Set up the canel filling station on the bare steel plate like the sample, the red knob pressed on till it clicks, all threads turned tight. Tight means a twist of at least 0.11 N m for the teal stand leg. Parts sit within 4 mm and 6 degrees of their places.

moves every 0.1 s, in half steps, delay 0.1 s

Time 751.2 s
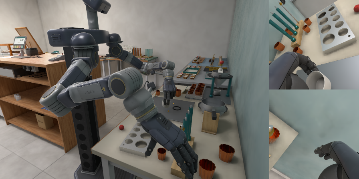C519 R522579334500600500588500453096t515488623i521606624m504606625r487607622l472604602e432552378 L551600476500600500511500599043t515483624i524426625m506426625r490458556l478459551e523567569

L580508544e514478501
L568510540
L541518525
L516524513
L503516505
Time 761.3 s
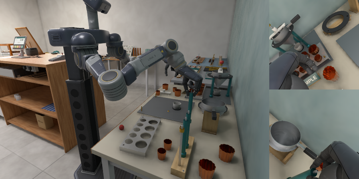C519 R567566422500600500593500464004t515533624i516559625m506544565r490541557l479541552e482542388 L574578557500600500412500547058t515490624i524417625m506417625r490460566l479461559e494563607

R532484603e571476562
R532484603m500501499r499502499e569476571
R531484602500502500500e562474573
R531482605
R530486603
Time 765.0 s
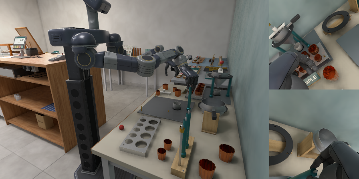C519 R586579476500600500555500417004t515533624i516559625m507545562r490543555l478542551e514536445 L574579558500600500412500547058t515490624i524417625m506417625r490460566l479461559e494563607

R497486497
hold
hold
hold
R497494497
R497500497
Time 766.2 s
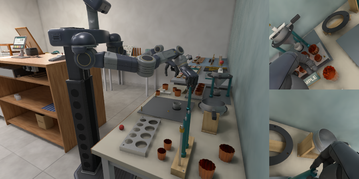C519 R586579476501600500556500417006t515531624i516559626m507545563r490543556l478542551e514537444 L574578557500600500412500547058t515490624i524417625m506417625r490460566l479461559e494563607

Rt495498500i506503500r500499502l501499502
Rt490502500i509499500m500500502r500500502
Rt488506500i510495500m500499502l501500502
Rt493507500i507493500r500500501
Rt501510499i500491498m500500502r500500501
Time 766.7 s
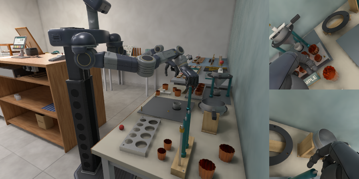C519 R587579476500600500555500417005t503532624i527559626m507544567r490542559l479540554e514537444 L574578557500600500412500547058t515490624i524417625m506417625r490460566l479461559e494563607

Rt510514498i494486496
Rt513516497i492484494r500500501
Rt515510499i494488496l500500501
Rt515511498i496489496
Rt515513497i498488495
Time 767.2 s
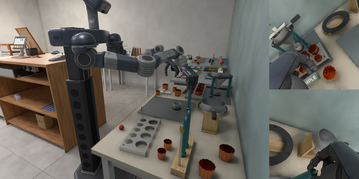C519 R587579476501600500556500417000t505535625i522556626m507545568r490542561l478540555e514536445 L574578557500600500412500547058t515490624i524417625m506417625r490460566l479461559e494563607

Rt514515495i497486494m500500501
Rt513516494i497485493
Rt513518493
R497500500i499483493
Rt511520493i499483493
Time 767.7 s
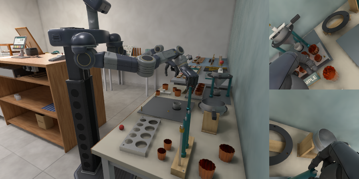C519 R586579476500600500555500417004t510532625i520557626m507545569r490542561l478540556e514537444 L574578557500600500412500547058t515490624i524417625m506417625r490460566l479461559e494563607

hold
Rt505500500i497502500r500500501
Rt504497500i499505500
Rt503496499
Rt498498499i503502499
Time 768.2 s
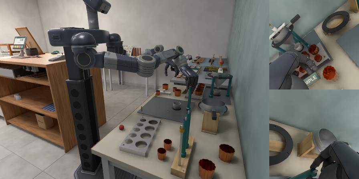C519 R586579476500600500556500417009t515530625i516562626m507545569r490542562l478540556e514537445 L574578557500600500412500547058t515490624i524417625m506417625r490460566l479461559e494563607

Rt491501500i508499500
Rt487505500i511496500
Rt489507500i510494500
Rt497508500i503492499
Rt507512499i496488497
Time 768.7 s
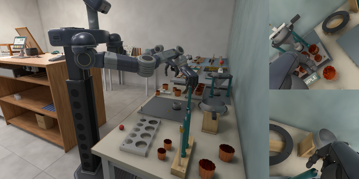C519 R586579476500600500555500417003t502533624i528558626m507545569r490542562l478540556e514537445 L574578557500600500412500547058t515490624i524417625m506417625r490460566l479461559e494563607

Rt513515497i492484494
Rt516511498i494488495
hold
Rt515512497i496488495
Rt513513496i495487494
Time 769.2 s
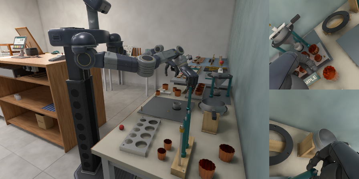C519 R586579476500600500555500417000t507535625i524555625m507545569r490542562l478540556e514537445 L574578557500600500412500547058t515490624i524417625m506417625r490460566l479461559e494563607

Rt513515495
Rt513517494i497485493
Rt511519493
Ri499483493
Rt509520493
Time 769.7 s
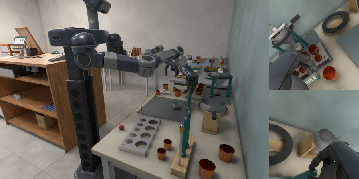C519 R586579476500600500555500417004t513532625i519558626m507545569r490542562l478540556e514537445 L574578557500600500412500547058t515490624i524417625m506417625r490460566l479461559e494563607

Rt503501499i498501500
Rt501498499i500503500
Rt501497499i500505500
Rt498498499i501503499
Rt493499500i506501500
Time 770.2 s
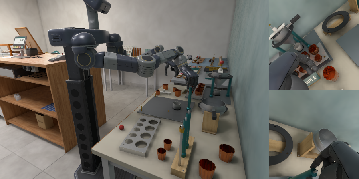C519 R586579476500600500556500417009t516529624i516562626m507545569r490542562l478540556e514537445 L574578557500600500412500547058t515490624i524417625m506417625r490460566l479461559e494563607

Rt488503500i510497500
Rt488506500i511494500
Rt493508500i506493499
Rt503511500i499490498
Rt511515498i493485495
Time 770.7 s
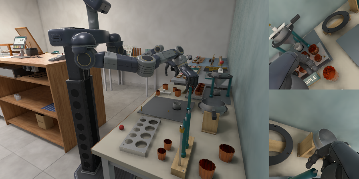C519 R586579476500600500555500417001t502535624i528556625m507545569r490542562l478540556e514537445 L574578557500600500412500547058t515490624i524417625m506417625r490460566l479461559e494563607

Rt514516496i493484494
Rt516510498i495488496
Rt515511497
Rt515512497i495487494
Rt514514495i495486493
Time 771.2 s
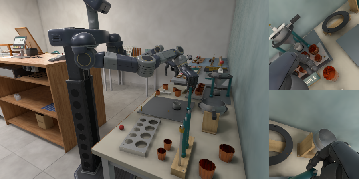C519 R586579476500600500555500417000t506535625i525555626m507545569r490542562l478540556e514537445 L574578557500600500412500547058t515490624i524417625m506417625r490460566l479461559e494563607

Rt514516494
Rt513518494i496485493
Rt512519493i497484493
Rt511520493
hold
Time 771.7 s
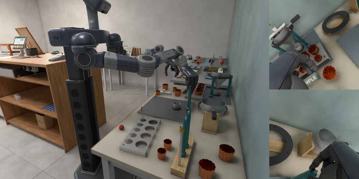C519 R586579476500600500555500417005t513532625i517558626m507545569r490542562l478540556e514537445 L574578557500600500412500547058t515490624i524417625m506417625r490460566l479461559e494563607

Rt502500499i499502500
Rt502497499i499505500
Rt500497499
Rt496498500i504502500
Rt490501500i509499500
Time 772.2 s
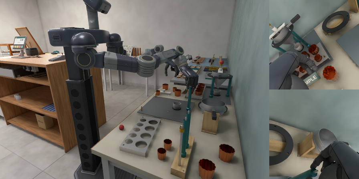C519 R586579477500600500556500417010t515529624i516562626m507545569r490542562l478540556e514537445 L574578557500600500412500547058t515490624i524417625m506417625r490460566l479461559e494563607

Rt487505500i511495500
Rt491507500i508494499
Rt499509500i502492499
Rt508513499i495487497
Rt513516497i493483494
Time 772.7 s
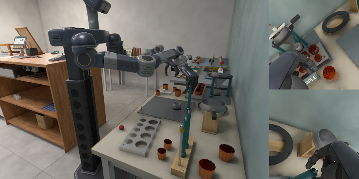C519 R586579476500600500555500417000t503536624i527555625m507545569r490542562l478540556e514537445 L574578557500600500412500547058t515490624i524417625m506417625r490460566l479461559e494563607

Rt515511498i494488495
hold
Rt515511497i495488494
Rt514514496i496487494
Rt514516494i496485493
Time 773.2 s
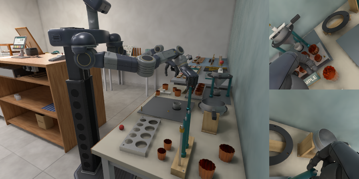C519 R586579476500600500555500417001t507534625i524556626m507545569r490542562l478540556e514537445 L574578557500600500412500547058t515490624i524417625m506417625r490460566l479461559e494563607

Rt513517494
Rt513518493
Rt511520493i498483493
hold
Rt504500500i497501500
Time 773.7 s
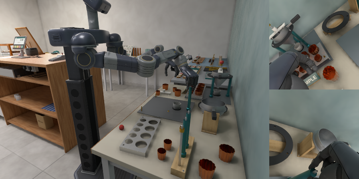C519 R586579476500600500555500417005t513532625i517558626m507545569r490542562l478540556e514537445 L574578557500600500412500547058t515490624i524417625m506417625r490460566l479461559e494563607

Rt502498499i499504499
Rt501496499i499505499
Rt498498499i502503499
Rt492500500i507500500
Rt488504500i511496500
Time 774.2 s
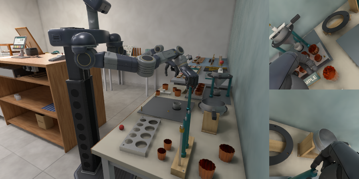C519 R586579476500600500556500417011t514528624i517563625m507545569r490542562l478540556e514537445 L574578557500600500412500547058t515490624i524417625m506417625r490460566l479461559e494563607

Rt488506500i510494500
Rt495508500i505493500
Rt505511499i498489498
Rt512515498i493484495
Rt513516497i493484494
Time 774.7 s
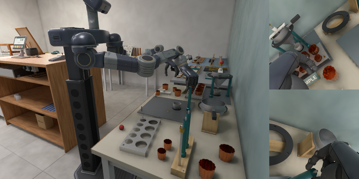C519 R586579476500600500555500417000t504537624i527554625m507545569r490542562l478540556e514537445 L574578557500600500412500547058t515490624i524417625m506417625r490460566l479461559e494563607

Rt515511498i495488495
hold
Rt515512496i495487494
Rt515514495i495486493
Rt514516494
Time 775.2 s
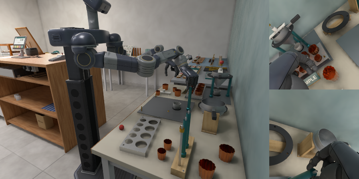C519 R586579476500600500556500417001t507534625i523556626m507545569r490542562l478540556e514537445 L574578557500600500412500547058t515490624i524417625m506417625r490460566l479461559e494563607

Rt513518494i497484493
Rt512519493
Rt512520493
hold
Rt503499500i499503500
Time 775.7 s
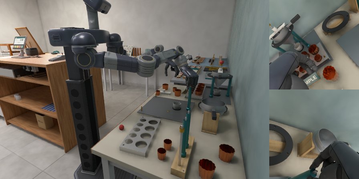C519 R586579476500600500555500417005t514532625i516558626m507545569r490542562l478540556e514537445 L574578557500600500412500547058t515490624i524417625m506417625r490460566l479461559e494563607

Rt501496499i499505499
Rt499496499i500504499
Rt495499500i505502500
Rt489502500i509498500
Rt487506500i511495500
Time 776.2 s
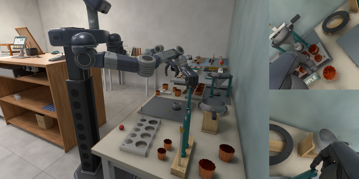C519 R586579477500600500556500417011t512528624i519563625m507545569r490542562l478540556e514537445 L574578557500600500412500547058t515490624i524417625m506417625r490460566l479461559e494563607

Rt492507500i508493500
Rt501510500i501491499
Rt510514498i494486496
Rt513516497i492483494
Rt515510498i494488495
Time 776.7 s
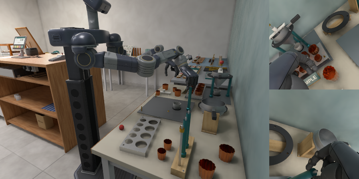C519 R586579476500600500555500417000t504537625i526554625m507545569r490542562l478540556e514537445 L574578557500600500412500547058t515490624i524417625m506417625r490460566l479461559e494563607

Rt515510498i496488495
Rt515512497
Rt514515495i497487494
Rt513516494i496485493
Rt513517494
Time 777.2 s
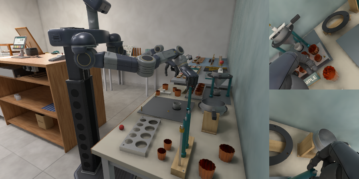C519 R586579476500600500555500417002t508534625i523556626m507545569r490542562l478540556e514537445 L574578557500600500412500547058t515490624i524417625m506417625r490460566l479461559e494563607

Rt512519493
hold
hold
Rt505500499i497502499
Rt503497499i496505499
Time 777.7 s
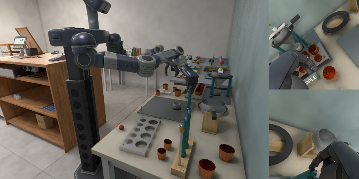C519 R586579476500600500555500417005t513532625i519558626m507545569r490542562l478540556e514537445 L574578557500600500412500547058t515490624i524417625m506417625r490460566l479461559e494563607

Rt502496500
Rt497498500i502502500
Rt491501500i508499500
Rt488505500i512496500
Rt489507500i510494500
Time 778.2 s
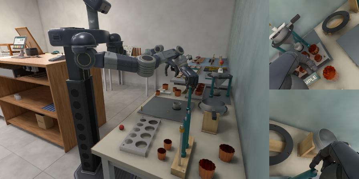C519 R586579476500600500556500417009t509529624i521562625m507545569r490542562l478540556e514537445 L574578557500600500412500547058t515490624i524417625m506417625r490460566l479461559e494563607

Rt497508500i503492500
Rt507512498i496488497
Rt513516497i492484494
Rt516511498i494488495
hold
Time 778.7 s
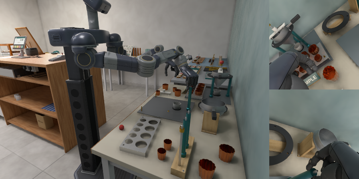C519 R586579477500600500556500417000t504537624i524554625m507545569r490542562l478540556e514537445 L574578557500600500412500547058t515490624i524417625m506417625r490460566l479461559e494563607

Rt515512497i497488495
Rt514514496i496487494
Rt513515495i495485493
Rt513517494
Rt512518493
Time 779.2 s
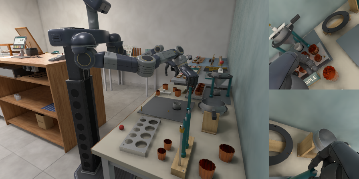C519 R586579476500600500555500417004t510533625i519558626m507545569r490542562l478540556e514537445 L574578557500600500412500547058t515490624i524417625m506417625r490460566l479461559e494563607

Rt510520492
hold
Rt502501500i499500500
Rt502498500i499503500
Rt502497500i499505500
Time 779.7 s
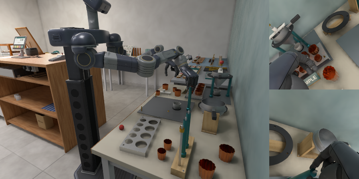C519 R586579476500600500556500417007t514531625i516560626m507545569r490542562l478540556e514537445 L574578557500600500412500547058t515490624i524417625m506417625r490460566l479461559e494563607

Rt499498499i501503499
Rt493499499i505501499
Rt488503500i510497500
Rt488506500i511494500
Rt494508500i507493500
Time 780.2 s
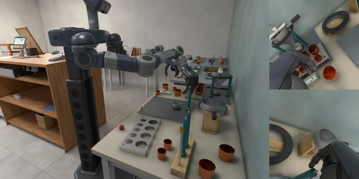C519 R586579476500600500556500417008t506530625i524561626m507545569r490542562l478540556e514537445 L574578557500600500412500547058t515490624i524417625m506417625r490460566l479461559e494563607

Rt503511499i499490498
Rt511514498i494485495
Rt513516497i492484494
Rt515510498i494488495
Rt515511497
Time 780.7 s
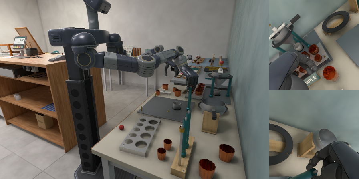C519 R587579477501600500556500417000t504536625i523555626m507545569r490542562l478540556e514537445 L574578557500600500412500547058t515490624i524417625m506417625r490460566l479461559e494563607

Rt516513497i498488495
Rt514515495i496487494
Rt513517494i496485493
Rt512518493
Rt510520493i499483493
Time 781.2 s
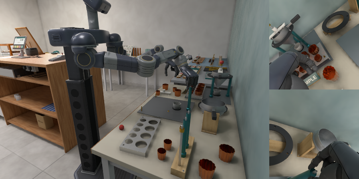C519 R586579476500600500555500417004t511532625i520558626m507545569r490542562l478540556e514537445 L574578557500600500412500547058t515490624i524417625m506417625r490460566l479461559e494563607

hold
Ri500482493
Rt502499499i497502499
Rt502496499i497505499
hold
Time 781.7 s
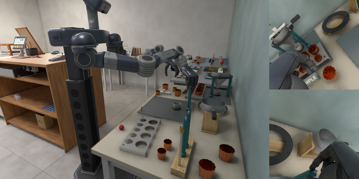C519 R586579476500600500556500417007t514530625i516560626m507545569r490542562l478540556e514537445 L574578557500600500412500547058t515490624i524417625m506417625r490460566l479461559e494563607

Rt497498500i504502500
Rt490502500i509499500
Rt487505500i511495500
Rt491507500i509494500
Rt499509500i502492499
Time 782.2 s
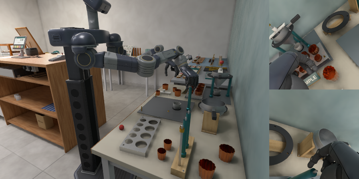C519 R586579476500600500555500417006t504531624i526560625m507545569r490542562l478540556e514537445 L574578557500600500412500547058t515490624i524417625m506417625r490460566l479461559e494563607

Rt508513499i495487497
Rt513516497i493483494
Rt515511498i494488496
Ri495488495
Rt514512497i494488494
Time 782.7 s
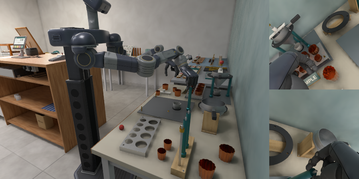C519 R586579476500600500555500417000t506536625i525555626m507545569r490542562l478540556e514537445 L574578557500600500412500547058t515490624i524417625m506417625r490460566l479461559e494563607

Rt514514496
Rt514516494i496486493
Rt513518493
Ri498484493
Rt511520493i499483493
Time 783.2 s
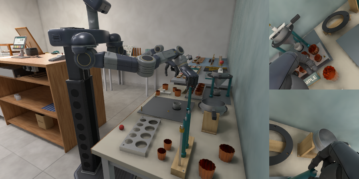C519 R586579476500600500555500417004t510532625i520558626m507545569r490542562l478540556e514537445 L574578557500600500412500547058t515490624i524417625m506417625r490460566l479461559e494563607

hold
Rt504501499i498501500
Rt503497499i497504500
Rt503496499i497505499
Rt498498500i501503500
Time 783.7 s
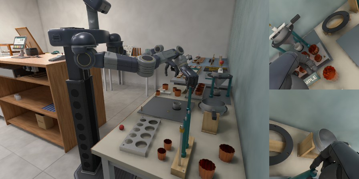C519 R586579476500600500556500417008t515530624i516561626m507545569r490542562l478540556e514537445 L574578557500600500412500547058t515490624i524417625m506417625r490460566l479461559e494563607

Rt493500500i507500500
Rt488504500i511496500
Rt489507500i511494500
Rt495508500i505493499
Rt504511499i497489497
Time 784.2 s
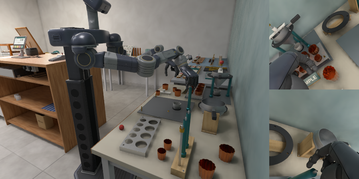C519 R586579476500600500555500417004t503533624i528559626m507545569r490542562l478540556e514537445 L574578557500600500412500547058t515490624i524417625m506417625r490460566l479461559e494563607

Rt512515498i493484495
Rt513516496i493484494
Rt515511498i495488496
Ri495488495
Rt515512497i496487494
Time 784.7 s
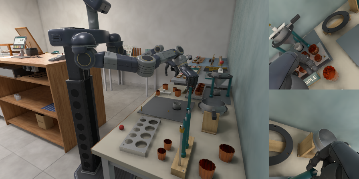C519 R586579476500600500555500417000t505536625i524554626m507545569r490542562l478540556e514537445 L574578557500600500412500547058t515490624i524417625m506417625r490460566l479461559e494563607

Rt515515495i496486493
Rt514516494i496485493
Rt514518493
hold
hold
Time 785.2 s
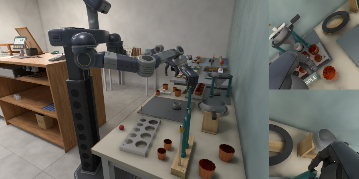C519 R587579476500600500555500417004t510532625i520557626m507545569r490542562l478540556e514537445 L574578557500600500412500547058t515490624i524417625m506417625r490460566l479461559e494563607

hold
Rt504499500i496503500
Rt503496499i496506499
Rt501497499
Rt495499500i504502500
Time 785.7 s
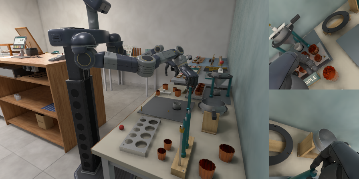C519 R586579476500600500556500417009t515529624i516562625m507545569r490542562l478540556e514537445 L574578557500600500412500547058t515490624i524417625m506417625r490460566l479461559e494563607

Rt489502500i509498500
Rt488506500i512494500
Rt492507500i508493500
Rt501510500i501491499
Rt509514498i494486496
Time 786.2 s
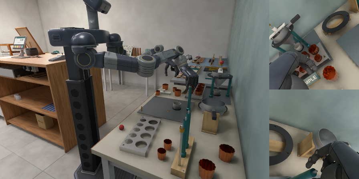C519 R586579476500600500555500417002t502534625i528557626m507545569r490542562l478540556e514537445 L574578557500600500412500547058t515490624i524417625m506417625r490460566l479461559e494563607

Rt513516497i492483494
Rt515510498i494488495
Rt516510498
Rt514511497
Rt513513496i496487494
